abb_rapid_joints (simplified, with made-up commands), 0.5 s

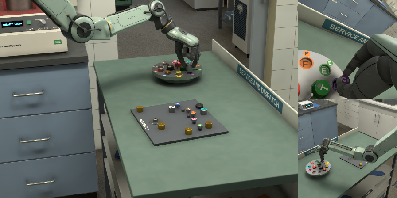R joints -19 33 65 -31 -71 53, 768 144 966, 5 -3 -100, 86 -50 6, 8, tips 20 37 148, 21 75 150, 8 54 76, -14 52 67. Torso joints 788. Base. Camera 75 -1654 1640, 25 88 -39, 96 -29 -3
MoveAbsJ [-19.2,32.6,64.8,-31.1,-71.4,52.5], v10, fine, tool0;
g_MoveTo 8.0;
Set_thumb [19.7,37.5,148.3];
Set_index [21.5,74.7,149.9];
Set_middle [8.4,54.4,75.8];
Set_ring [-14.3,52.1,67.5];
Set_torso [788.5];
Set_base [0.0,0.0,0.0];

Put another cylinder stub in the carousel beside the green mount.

MoveAbsJ [-19.2,32.6,63.0,-31.4,-69.8,53.6], v30, fine, tool0;
g_MoveTo 0.0;
Set_thumb [20.6,49.8,145.1];
Set_index [23.2,62.2,146.1];
Set_middle [8.4,54.0,76.0];
Set_ring [-14.3,52.2,67.5];
